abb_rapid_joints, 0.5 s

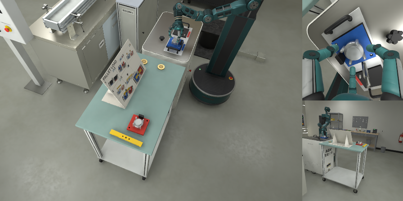R joints 73 58 52 50 -112 96, 331 -494 951, 10 5 -99, -86 -49 -12, 81, tips 0 -49 152, 42 24 152, -42 25 152. Torso joints 636. Base. Camera 1783 -259 2128, -53 -15 -83, -34 94 5
MoveAbsJ [72.9,57.5,52.2,50.1,-112.1,96.0], vmax, fine, tool0;
g_MoveTo 80.9;
Set_thumb [0.0,-48.9,152.0];
Set_index [41.9,24.2,152.3];
Set_middle [-42.4,24.5,152.5];
Set_torso [635.8];
Set_base [0.0,0.0,0.0];

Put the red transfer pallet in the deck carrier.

MoveAbsJ [66.1,45.8,86.1,47.7,-106.5,115.4], vmax, fine, tool0;
g_MoveTo 85.6;
Set_thumb [0.0,-50.9,152.0];
Set_index [44.8,26.2,152.3];
Set_middle [-44.6,25.6,152.5];
